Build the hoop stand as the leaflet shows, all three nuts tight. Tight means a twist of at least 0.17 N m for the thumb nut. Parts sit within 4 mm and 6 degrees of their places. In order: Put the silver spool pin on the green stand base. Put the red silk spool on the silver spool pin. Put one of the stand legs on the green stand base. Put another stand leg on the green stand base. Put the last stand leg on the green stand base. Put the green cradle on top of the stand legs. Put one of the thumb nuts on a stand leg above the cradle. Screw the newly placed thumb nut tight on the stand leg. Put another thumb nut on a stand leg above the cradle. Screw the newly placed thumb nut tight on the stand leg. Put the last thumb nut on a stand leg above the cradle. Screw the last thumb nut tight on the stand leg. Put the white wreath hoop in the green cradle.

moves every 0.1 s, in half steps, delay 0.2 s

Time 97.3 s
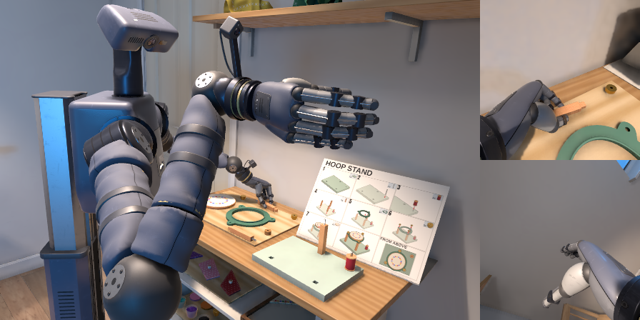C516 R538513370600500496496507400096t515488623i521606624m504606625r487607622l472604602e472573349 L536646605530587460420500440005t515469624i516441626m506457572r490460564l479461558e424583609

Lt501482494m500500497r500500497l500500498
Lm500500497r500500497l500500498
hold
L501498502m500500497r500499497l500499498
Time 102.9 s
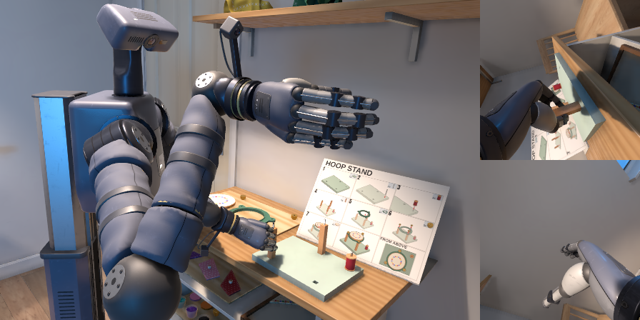C516 R538513370600500496496507400096t515488623i521606624m504606625r487607622l472604602e472573349 L529636498565549558433500575006t516469624i517441626m506455563r490457556l478459551e459619564

L487480490t500504500i500497499
L480470484t500508500i500490499m500500502r500501502l500501502
L471464488500506504500t499507500i499490499m500503504r500503503l500501504
L464462496501514513500t499503500m500501507r500501505l500501503e507494512
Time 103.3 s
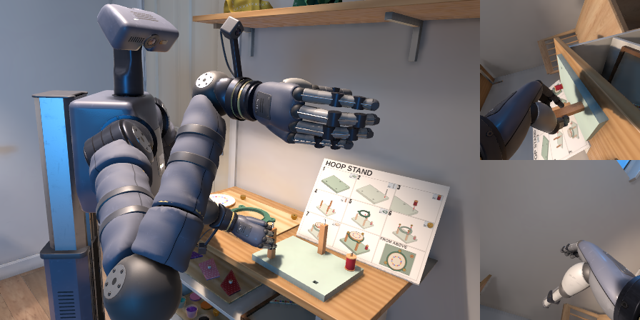C516 R538513370600500496496507400096t515488623i521606624m504606625r487607622l472604602e472573349 L527632496565549558433500575013t516474624i517436626m506455563r490457556l478459552e460620562

L460468508502524521500i499498500m500500506r500501503l501501505e508482536
L459476517501532528500m500499506r500500502e507472553
L467486525501538532500m500500504r500500502l501501504
L477496529502540536500m500500502r500500502l500500502
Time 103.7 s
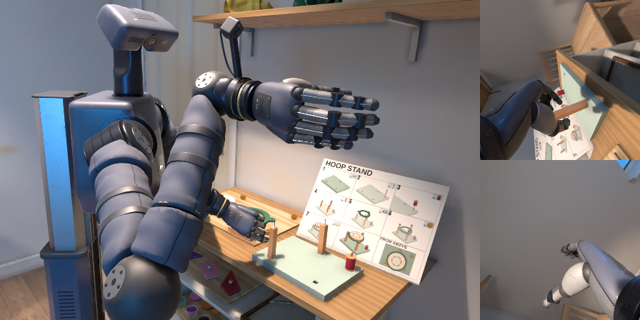C516 R538513370600500496496507400096t515488623i521606624m504606625r487607622l472604602e472573349 L519626496566556549445492583020t515478624i515429625m506457570r490459561l478460556e460619566

L489500535500542537500m500500502r500500502
L493500540500542537500r500500502
L488496548500542537500r500500502l501500501
L478490557501542539500r500500502
